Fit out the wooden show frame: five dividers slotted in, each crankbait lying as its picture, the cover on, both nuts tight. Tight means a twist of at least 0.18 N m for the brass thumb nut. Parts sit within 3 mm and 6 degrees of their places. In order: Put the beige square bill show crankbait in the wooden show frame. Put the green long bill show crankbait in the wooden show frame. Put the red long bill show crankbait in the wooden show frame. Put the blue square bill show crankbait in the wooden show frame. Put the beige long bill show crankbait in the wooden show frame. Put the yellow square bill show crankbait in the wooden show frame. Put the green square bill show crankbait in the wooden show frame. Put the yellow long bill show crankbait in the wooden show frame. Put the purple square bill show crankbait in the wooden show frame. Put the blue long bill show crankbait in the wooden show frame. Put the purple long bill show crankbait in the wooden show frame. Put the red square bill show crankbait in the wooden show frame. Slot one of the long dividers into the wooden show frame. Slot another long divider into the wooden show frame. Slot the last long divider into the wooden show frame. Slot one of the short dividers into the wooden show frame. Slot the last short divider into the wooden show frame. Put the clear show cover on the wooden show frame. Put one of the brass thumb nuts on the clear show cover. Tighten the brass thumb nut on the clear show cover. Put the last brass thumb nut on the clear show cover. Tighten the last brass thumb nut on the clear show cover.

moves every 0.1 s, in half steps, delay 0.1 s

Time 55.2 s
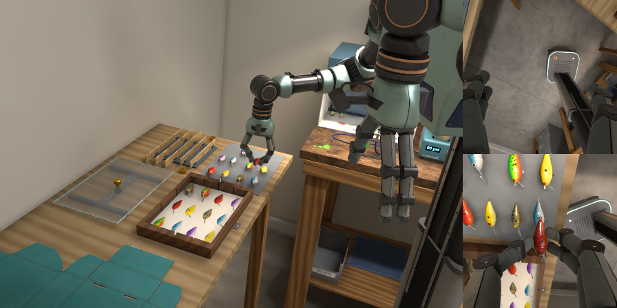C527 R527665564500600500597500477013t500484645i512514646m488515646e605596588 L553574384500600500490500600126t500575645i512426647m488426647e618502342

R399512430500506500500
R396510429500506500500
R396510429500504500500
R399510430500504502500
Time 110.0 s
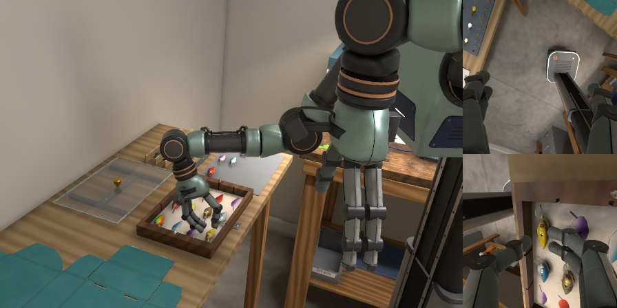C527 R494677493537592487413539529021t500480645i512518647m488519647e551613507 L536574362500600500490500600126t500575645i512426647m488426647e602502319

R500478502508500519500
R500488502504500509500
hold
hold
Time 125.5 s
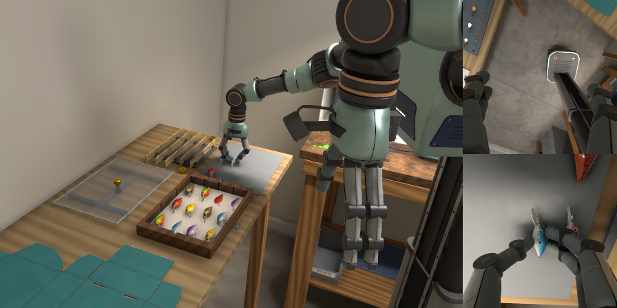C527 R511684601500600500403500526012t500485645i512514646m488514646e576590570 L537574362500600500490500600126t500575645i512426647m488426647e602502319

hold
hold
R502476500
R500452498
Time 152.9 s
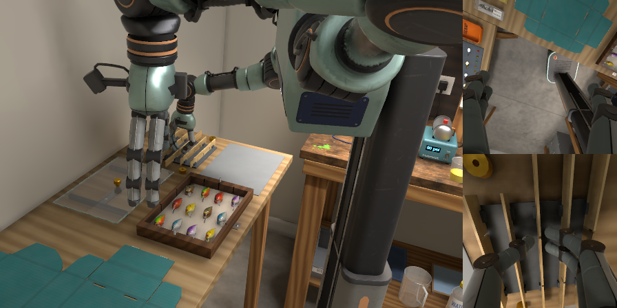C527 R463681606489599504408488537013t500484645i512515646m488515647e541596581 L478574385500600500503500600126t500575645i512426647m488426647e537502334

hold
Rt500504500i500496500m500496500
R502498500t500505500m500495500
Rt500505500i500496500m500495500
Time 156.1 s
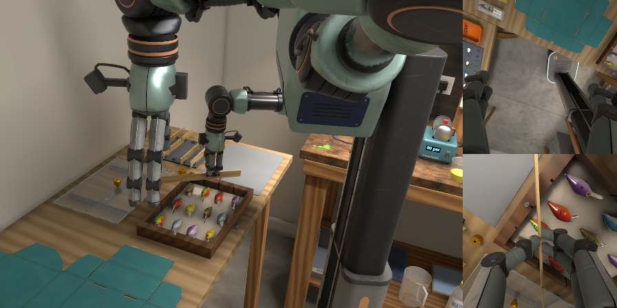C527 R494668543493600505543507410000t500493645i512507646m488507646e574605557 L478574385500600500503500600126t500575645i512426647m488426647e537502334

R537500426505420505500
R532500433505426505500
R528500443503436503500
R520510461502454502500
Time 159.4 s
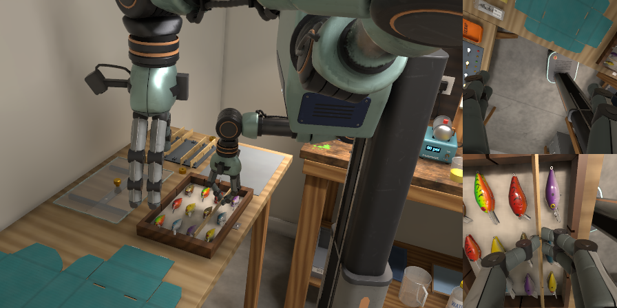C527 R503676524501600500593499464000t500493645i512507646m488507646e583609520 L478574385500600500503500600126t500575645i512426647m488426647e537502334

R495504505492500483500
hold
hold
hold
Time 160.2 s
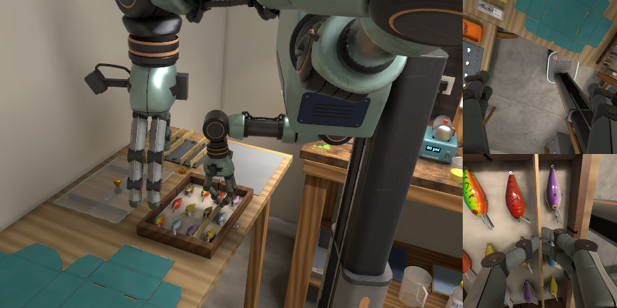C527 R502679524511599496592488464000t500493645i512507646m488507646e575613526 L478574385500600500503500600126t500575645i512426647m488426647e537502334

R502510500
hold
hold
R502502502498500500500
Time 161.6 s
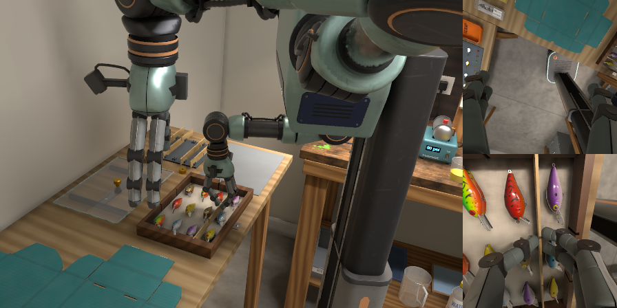C527 R502680524511599495592488464004t500489645i512511646m488510647e575613526 L478574385500600500503500600126t500575645i512426647m488426647e537502334

R502482502i500502500
R502488502
hold
hold
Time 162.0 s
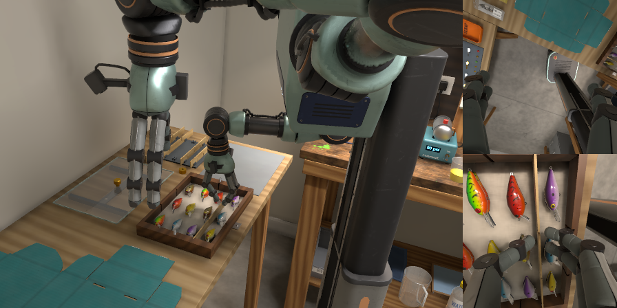C527 R502677524511599495593488464012t500485645i512514646m488514647e575613526 L478574385500600500503500600126t500575645i512426647m488426647e537502334

hold
R499480504500504500500
R496466509500508500500
R488472527500524500500
R479490546500544500500
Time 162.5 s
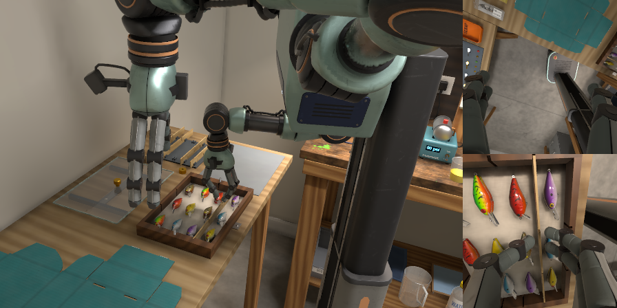C527 R502673525511599495591488461012t500485645i512514646m488514647e575613528 L478574385500600500503500600126t500575645i512426647m488426647e537502334

R470498566500564500500
R462500578500578500500
R460500587500586500500
R458500589500590500500
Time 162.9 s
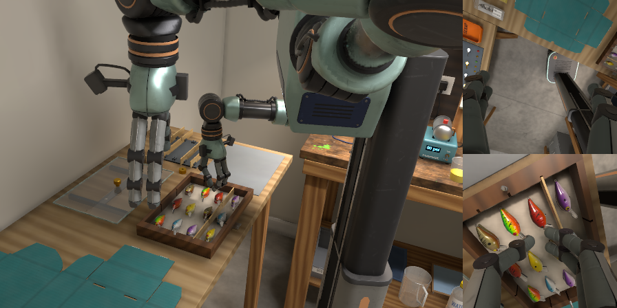C527 R495672537508599491566488426012t500485645i512514646m488514647e569610552 L478574385500600500503500600126t500575645i512426647m488426647e537502334

R457498592500594500500
R457498592500594502500
R456498590500594502500
R458498589500592500500
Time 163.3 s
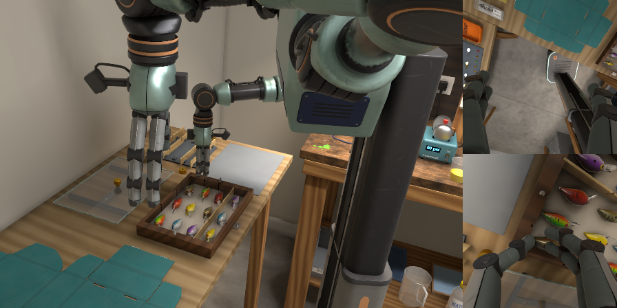C527 R484672557500599488504488401012t500485645i512514646m488514647e561598575 L478574385500600500503500600126t500575645i512426647m488426647e537502334

R457498592500594500500
R456498590500594502500
R456498588500594502500
R458498589500592500500
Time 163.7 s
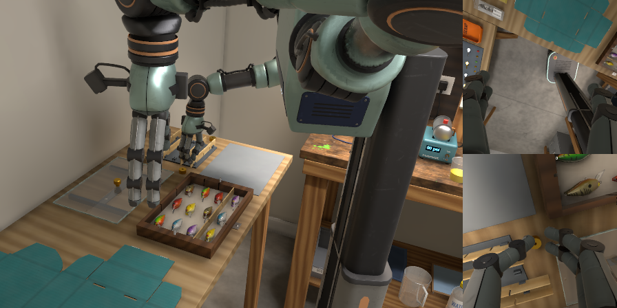C527 R474672576493599490440488421012t500484645i512514646m488514647e555591584 L478574385500600500503500600126t500575645i512426647m488426647e537502334

R456498590502592500500
R456498590502594500500
R460500580500586502500
R463498574500580502500
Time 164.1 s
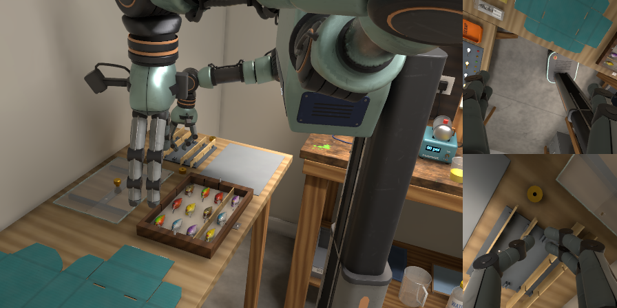C527 R463672596489599497403488478012t500484645i512514646m488514647e546592585 L478574385500600500503500600126t500575645i512426647m488426647e537502334

R469498564502568500500
R476500550502554500500
R486512530502534500500
R493520514502518500500
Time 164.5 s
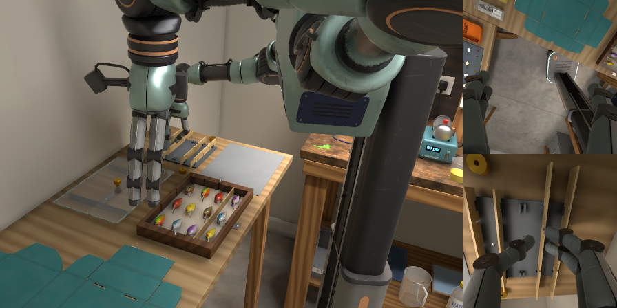C527 R456672610489599503405489528012t500484645i512514646m488514647e535594583 L478574385500600500503500600126t500575645i512426647m488426647e537502334

R499514504
R502504500500500502500
hold
hold
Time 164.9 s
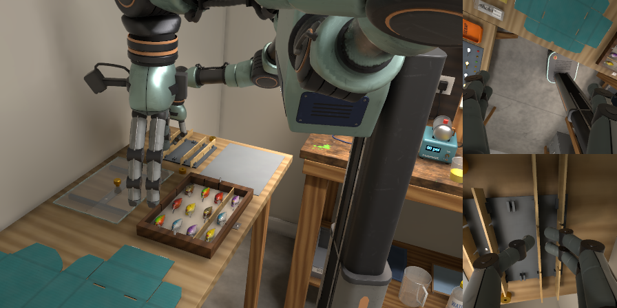C527 R455675612489599504407488536012t500484645i512514646m488514647e532595581 L478574385500600500503500600126t500575645i512426647m488426647e537502334

hold
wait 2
R504496499
hold
hold
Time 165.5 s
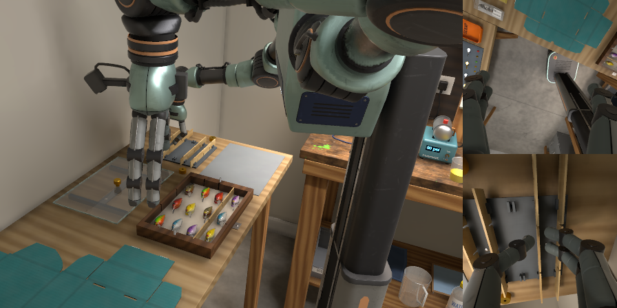C527 R455675612489599504407488536012t500484645i512514646m488514647e533595581 L478574385500600500503500600126t500575645i512426647m488426647e537502334

hold
R498516492500502500500
R495532489
R496530491500502500500
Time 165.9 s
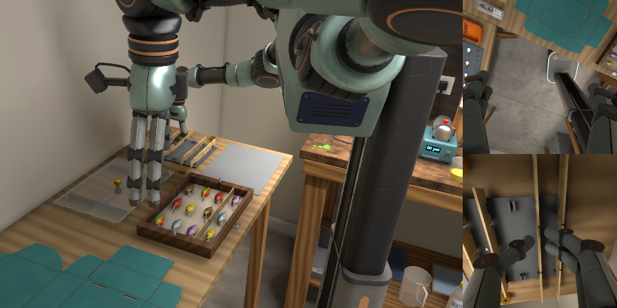C527 R455676611489599504408488536012t500484645i512514646m488514647e532596580 L478574385500600500503500600126t500575645i512426647m488426647e537502334

R499520496
R502510500
hold
hold
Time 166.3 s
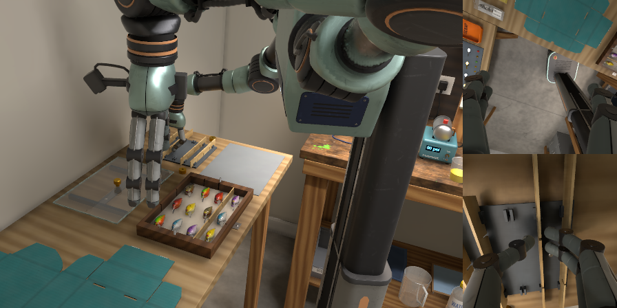C527 R454682610489599504408488537012t500484645i512514646m488514647e530598577 L478574385500600500503500600126t500575645i512426647m488426647e537502334

Rt500503500i500496500m500495500
Rt500504500
Rt500504500i500495500m500494500
Rt500504500i500495500m500494499
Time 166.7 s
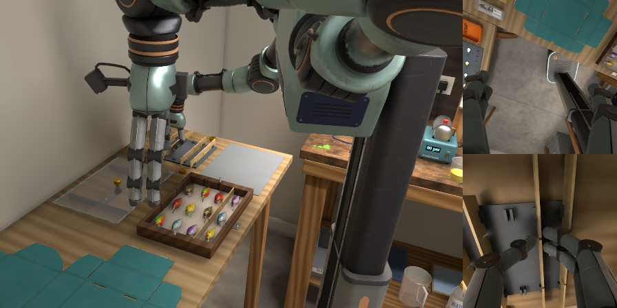C527 R454682610489599504408488537007t500487645i512511646m488511647e530598577 L478574385500600500503500600126t500575645i512426647m488426647e537502334

Rt500504500i500495500m500494499
Rt500504500i500495500m500495500
Rt500504499i500497499m500497499
Rt500513493i500491495m500490495
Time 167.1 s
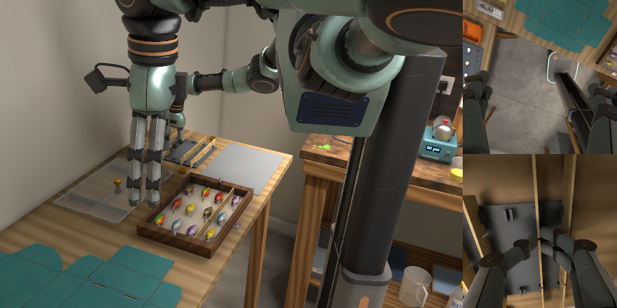C527 R454682610489599504408488537000t500490646i512507647m488507647e530598577 L478574385500600500503500600126t500575645i512426647m488426647e537502334

Rt500522487i500484491m500483490
Rt500524485i500482490m500481489
Ri500482491m500480490
hold
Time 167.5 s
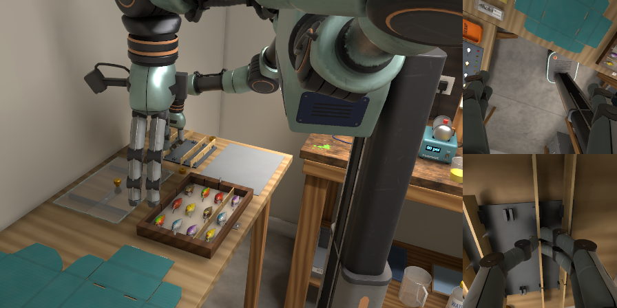C527 R454682610489599504408488537000t500492644i512506646m488506646e530598577 L478574385500600500503500600126t500575645i512426647m488426647e537502334

hold
R502474500t500522487
R503452497500498500500
R508438490502488498500
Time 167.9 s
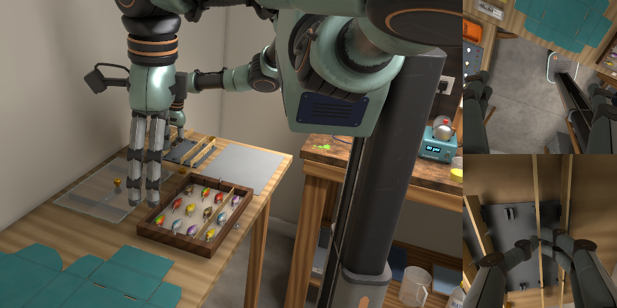C527 R454678610489599505408488537000t500492644i512506646m488506646e531598578 L478574385500600500503500600126t500575645i512426647m488426647e537502334

R513436477502474498500
R523456454501450496500
R530484434501428494500
R534498421500416492500
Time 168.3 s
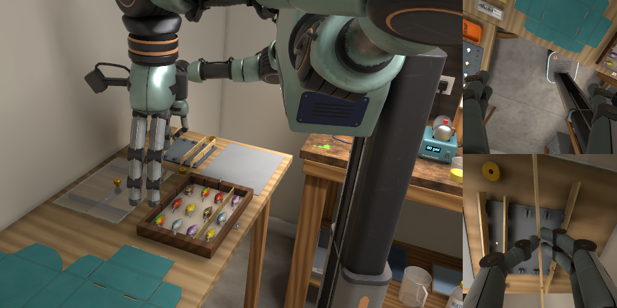C527 R458668603491600503401490510000t500492644i512506646m488506646e538593584 L478574385500600500503500600126t500575645i512426647m488426647e537502334

R536498414500408492500
R538498412502404491500
R540498411503404493500
R539500409505404495500
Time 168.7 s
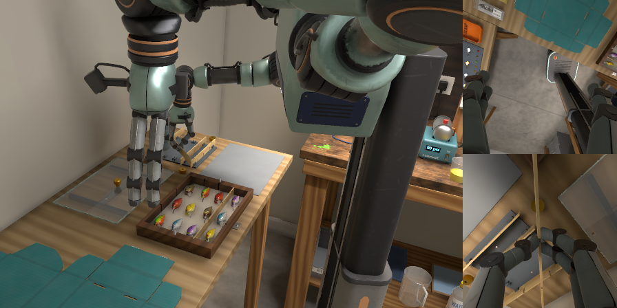C527 R466668585496600500417496444000t500492644i512506646m488506646e546595582 L478574385500600500503500600126t500575645i512426647m488426647e537502334

R540500411505404497500
R540498411507404496500
R540498411507402496500
R540498411508404498500
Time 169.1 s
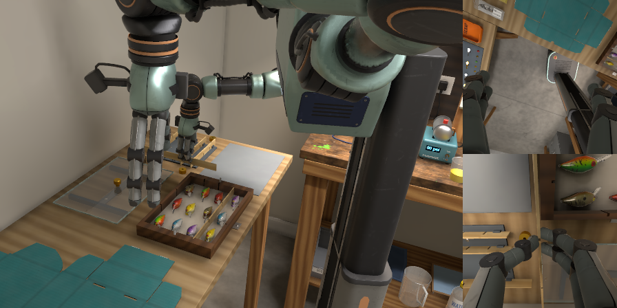C527 R474668566497600503474502403000t500492644i512506646m488506646e554601575 L478574385500600500503500600126t500575645i512426647m488426647e537502334

R540500411506404501500
R540500413507406503500
R540498413507406503500
R539498418505408505500
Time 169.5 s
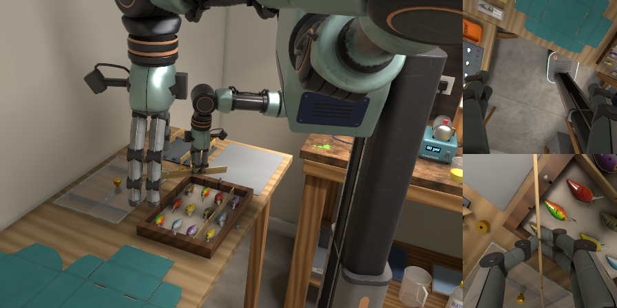C527 R483668547493600506544508410000t500492644i512506646m488506646e565609557 L478574385500600500503500600126t500575645i512426647m488426647e537502334

R536500422503412505500
R532500433505424503500
R526502449505440503500
R515514468503462503500
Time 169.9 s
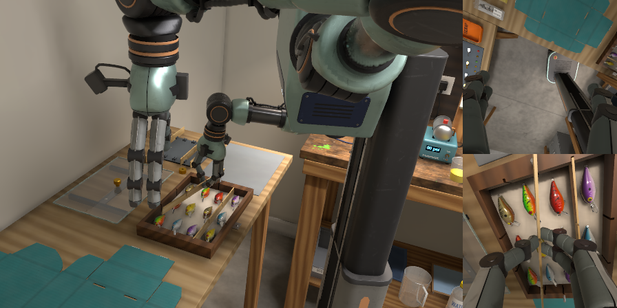C527 R490668531487599503586513450000t500492644i512506646m488506646e576612534 L478574385500600500503500600126t500575645i512426647m488426647e537502334

R509526486500480502500
R503520497
Rm500480489
hold
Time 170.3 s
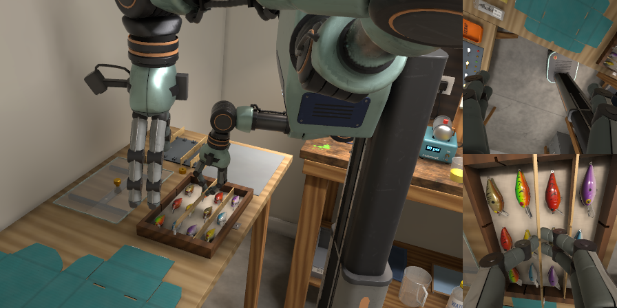C527 R492672528486599502592514463000t500492644i512506646m488506646e580611526 L478574385500600500503500600126t500575645i512426647m488426647e537502334

hold
R502506502498498500500
R505514503498498502500
R505514503
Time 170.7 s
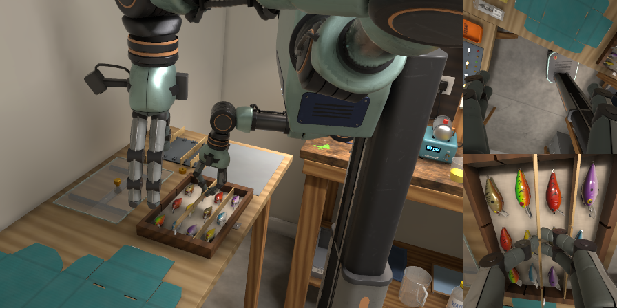C527 R492673528486599501592514463000t500492644i512506646m488506646e580611527 L478574385500600500503500600126t500575645i512426647m488426647e537502334

R504510501
hold
R504502501500498500500
R502502502
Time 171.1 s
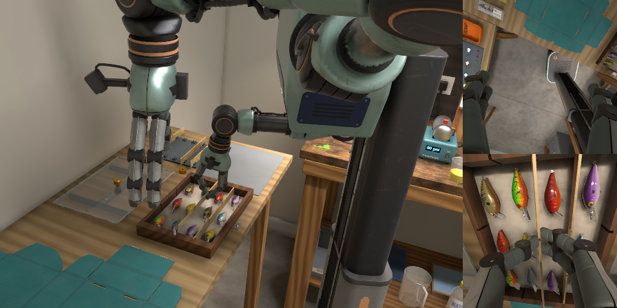C527 R492675528485599501592515463000t500492644i512506646m488506646e580610527 L478574385500600500503500600126t500575645i512426647m488426647e537502334

R501502504502500500500
R499502504504502499500
R500502502503500497500
R502502500
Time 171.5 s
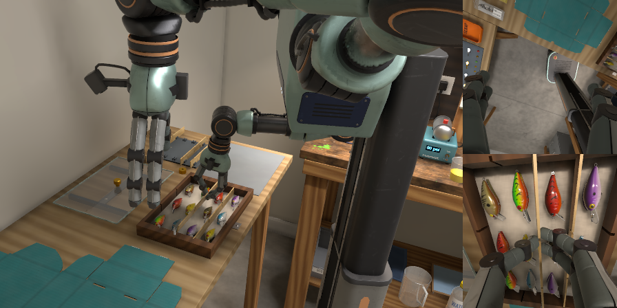C527 R492676528486599503592515464000t500492644i512506646m488506646e580610526 L478574385500600500503500600126t500575645i512426647m488426647e537502334

R504502499501500494500
R500502502494500483500
R495504505488500472500
R491508506487500468500
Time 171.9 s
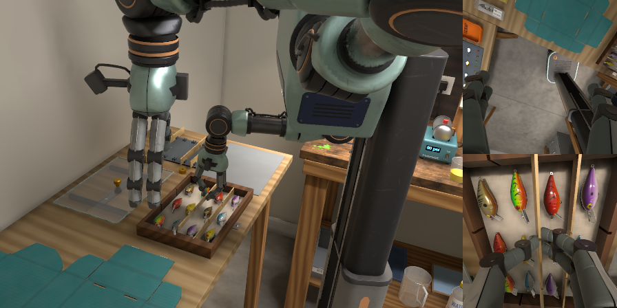C527 R492676528494600501593506464000t500492644i512506646m488506646e577612526 L478574385500600500503500600126t500575645i512426647m488426647e537502334

R491508506488500472500
R495502503492500483500
R498498502
hold
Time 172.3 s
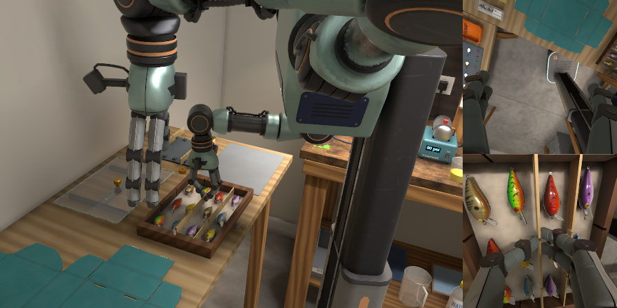C527 R491677529511599495593488464000t500492644i512506646m488506646e564616533 L478574385500600500503500600126t500575645i512426647m488426647e537502334

hold
R502508502
R500516502
R500520500
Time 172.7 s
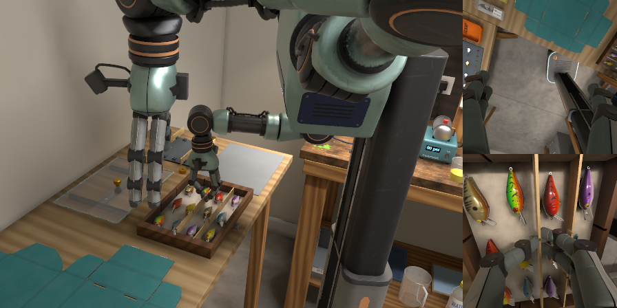C527 R491679529511599495593488464000t500492644i512506646m488506646e564616533 L478574385500600500503500600126t500575645i512426647m488426647e537502334

R502516500498500502500
R502508502
hold
R502500502
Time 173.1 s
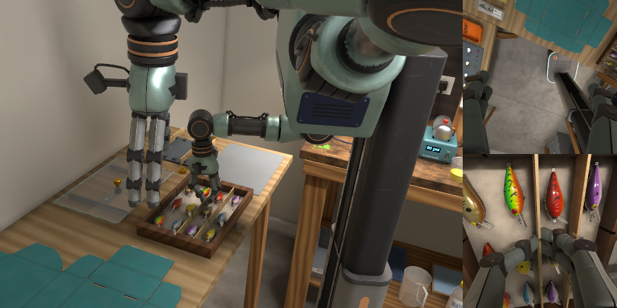C527 R491681529510599494593489464000t500492644i512506646m488506646e564616533 L478574385500600500503500600126t500575645i512426647m488426647e537502334

hold
Rt500522488m500479488
hold
Rt500511495i500491496m500489495
R502498502t500500499i500499500m500499500
R502496502t500499500i500501500m500502500
R500494502t500498500i500503500m500503500
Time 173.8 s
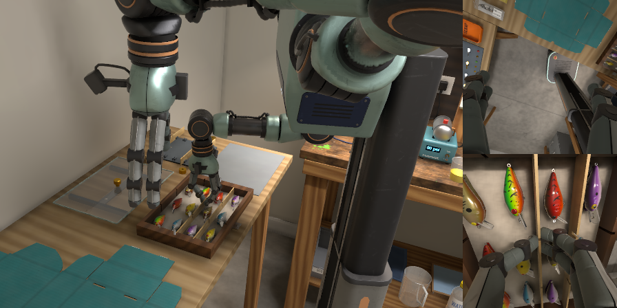C527 R491681529510599494593489464000t500490645i512507646m488506647e564616533 L478574385500600500503500600126t500575645i512426647m488426647e537502334

R500490502t500497500i500504500m500504500
R502488500t500497500i500504500m500504500
R502486500i500504500m500504500
R502482502t500498500i500504500m500504500
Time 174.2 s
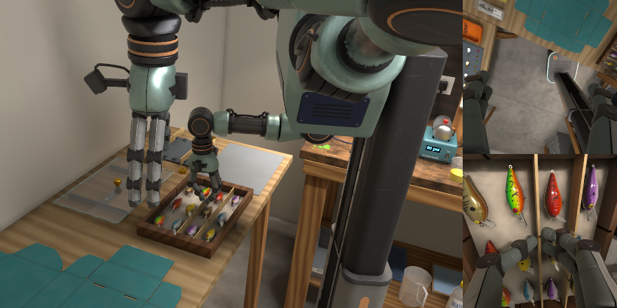C527 R491679529510599494593489464006t500487645i512511646m488511647e564616533 L478574385500600500503500600126t500575645i512426647m488426647e537502334

R502482502
Rt500498500m500502500
Rt500499501
Rt500499501m500501500
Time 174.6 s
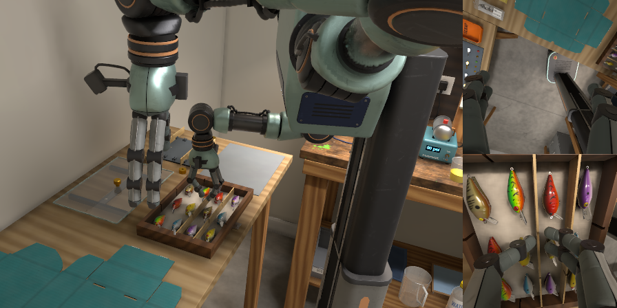C527 R491677529510599494593489464011t500485645i512514646m488514647e565616534 L478574385500600500503500600126t500575645i512426647m488426647e537502334

hold
hold
hold
R500500502
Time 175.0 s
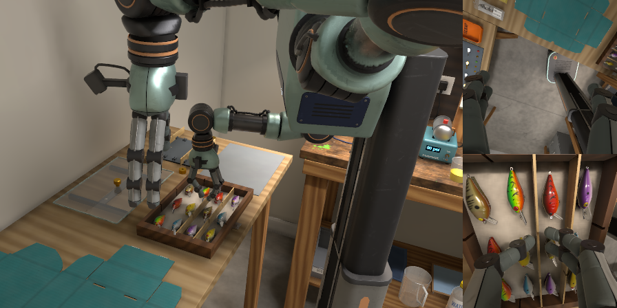C527 R491677529510599494593489464012t500485646i512514646m488514647e565616533 L478574385500600500503500600126t500575645i512426647m488426647e537502334

hold
hold
hold
R501480504500502500500
R500464510500508500500
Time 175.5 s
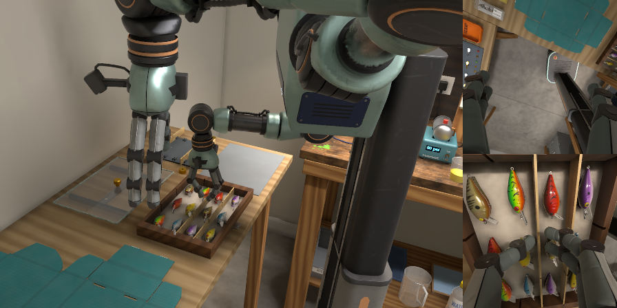C527 R491677529510599494593488464012t500485646i512514646m488514647e564616534 L478574385500600500503500600126t500575645i512426647m488426647e537502334

R492472526500526500500
R481488545500544500500
R469496564500564500500
R464500578500576498500
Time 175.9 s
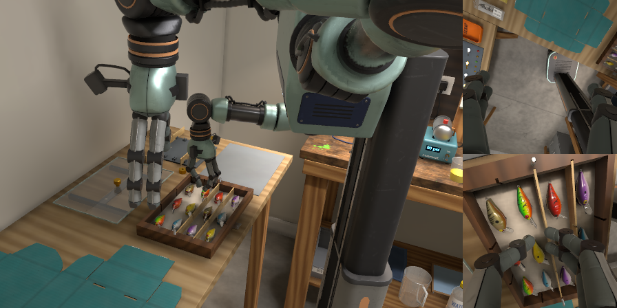C527 R487672535508599492581489443012t500485646i512514646m488514647e562615544 L478574385500600500503500600126t500575645i512426647m488426647e537502334

R462500586500586500500
R460498589500592500500
R460498587500592500500
R458498589500594500500
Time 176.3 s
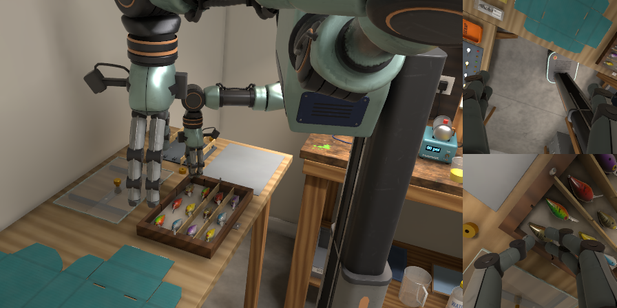C527 R478672554503599488530488405012t500485646i512514646m488514647e556607565 L478574385500600500503500600126t500575645i512426647m488426647e537502334

R462498586500592500500
R458498589500594500500
R460500589500592502500
R460498587502592502500
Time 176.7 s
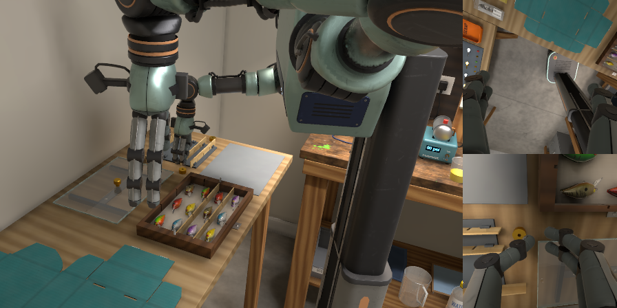C527 R468672573495599489463488408012t500485646i512514646m488514647e550599577 L478574385500600500503500600126t500575645i512426647m488426647e537502334

R458498589500594500500
R458498589500594500500
R460498587502594500500
R459498585502592500500
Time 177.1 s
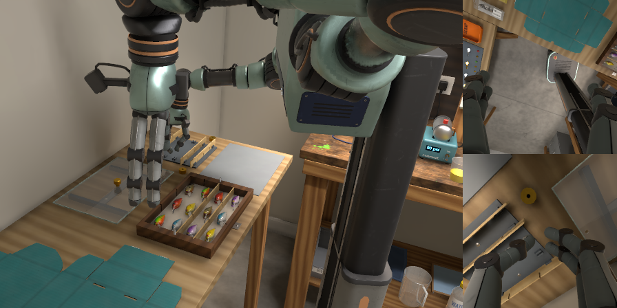C527 R458672592489599494412488454012t500485646i512514646m488514647e542596581 L478574385500600500503500600126t500575645i512426647m488426647e537502334

R460498580500586502500
R463498576500580502500
R471498562502568500500
R478500548502554500500
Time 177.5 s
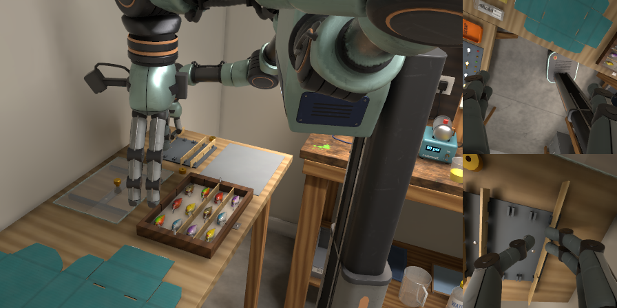C527 R449672609488599501402488514012t500485646i512514646m488514647e530596580 L478574385500600500503500600126t500575645i512426647m488426647e537502334

R488510529502532502500
R493518516502516502500
R499514504500506500500
hold
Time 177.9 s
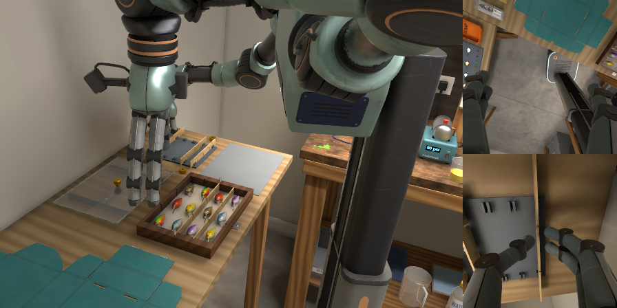C527 R446675615489599504407488535012t500485646i512514646m488514647e521595577 L478574385500600500503500600126t500575645i512426647m488426647e537502334

hold
hold
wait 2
R503496497
hold
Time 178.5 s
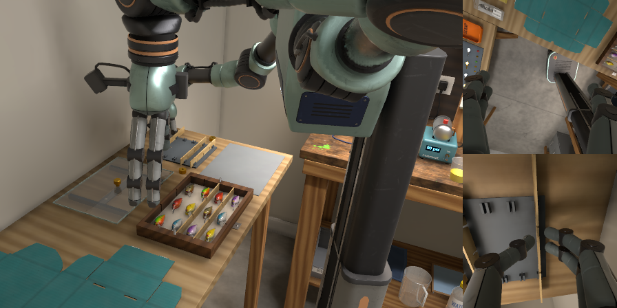C527 R446675615489599504407488536012t500485646i512514646m488514647e520595577 L478574385500600500503500600126t500575645i512426647m488426647e537502334

R502496500
hold
hold
R499516494500502500500
R498532490
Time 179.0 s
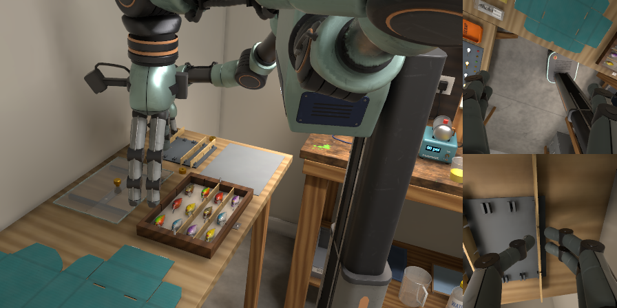C527 R446675615489599504407488536012t500485646i512514646m488514647e521595577 L478574385500600500503500600126t500575645i512426647m488426647e537502334

R498532490500502500500
R501520496
R502508500
hold
